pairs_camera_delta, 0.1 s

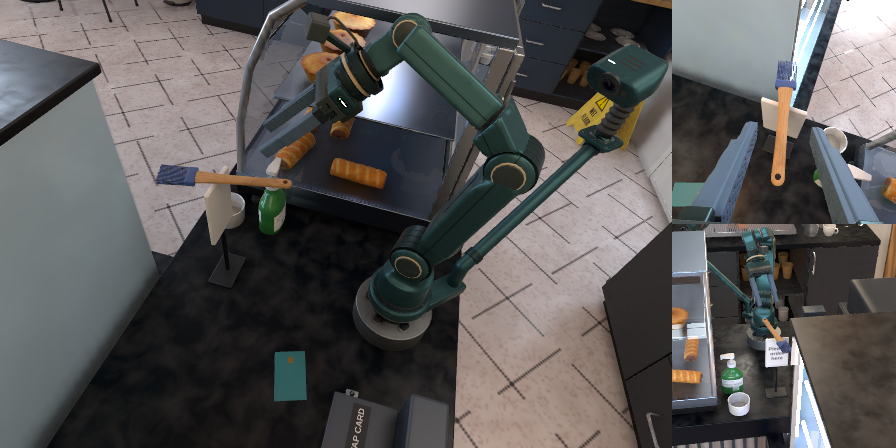R -94 -129 596, -79 42 44, -2 -74 67, 50. Camera 1620, 12 -67 -74

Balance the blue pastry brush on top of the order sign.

position x=+8 y=-5 z=-6 rotation rx=+0.0 ry=+0.0 rz=-0.1
